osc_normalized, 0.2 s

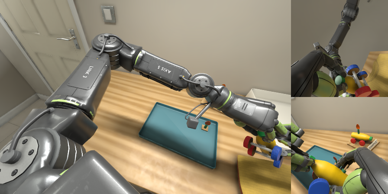R 460 -151 980, -41 65 -64, 85 52 -1, 34, tips 14 21 124, 23 71 125, 6 70 126, -10 43 56, -22 42 51. L 426 -104 1033, 36 -58 -73, 27 81 -52, 12, tips 16 -32 124, 24 -56 125, 6 -62 125, -10 -41 57, -21 -41 52. Base. Camera 88 49 1348, 57 44 -69, 61 -79 0

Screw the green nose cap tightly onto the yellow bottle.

[0.000, 0.000, 0.000, 0.000, 0.000, 0.000, 0.59, 0.000, 0.000, 0.000, 0.000, 0.000, 0.000, 0.000, 0.000, 0.000, 0.000, 0.000, 0.000, 0.000, 0.000, 0.000, 0.005, 0.008, -0.011, 0.199, -0.341, -0.442, 1.00, 0.000, 0.000, 0.000, 0.000, 0.000, 0.000, 0.000, 0.000, 0.000, -0.006, -0.005, -0.002, -0.001, -0.006, -0.005, 0.000, 0.000, 0.000]
